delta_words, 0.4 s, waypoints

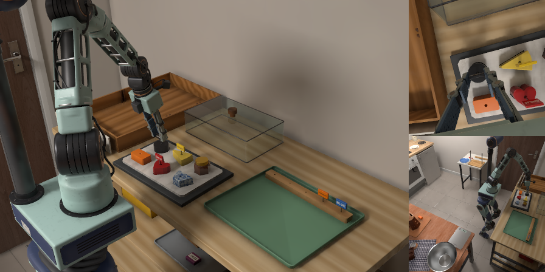R -200 856 1549, 17 97 20, 70 3 -71, 35. Base. Camera 947, -2 49 87, 100 5 0

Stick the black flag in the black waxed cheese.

R down 1 tipaway 0 open 14 B500500500
